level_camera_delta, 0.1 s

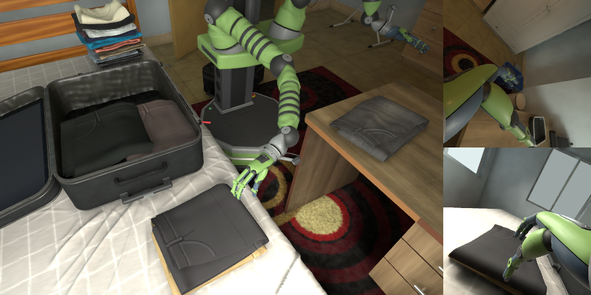R 85 820 587, -37 83 -42, -69 -55 -47, 80, tips 15 -7 144, 23 89 144, 6 88 144. L 873 584 1216, 40 11 -91, -81 -43 -40, 118, tips 15 27 141, 23 -110 144, 6 -110 144. Camera 935, 0 71 71, 100 0 0

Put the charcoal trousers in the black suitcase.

R499542499501502504501t500499500i500500500m500501500 L500500500
